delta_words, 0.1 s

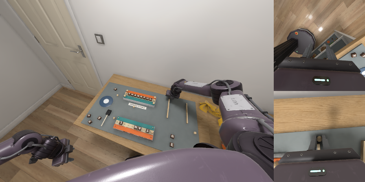R 325 750 543, 10 94 32, 96 0 -29, 18. L -384 666 70, -1 100 -1, -35 1 94, 47. Base. Head -14 50. Camera 1576, 0 77 64, 100 0 0

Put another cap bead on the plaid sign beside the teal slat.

R up 4 tipaway 0 close 18 L right 0 tipaway 0 B500500500
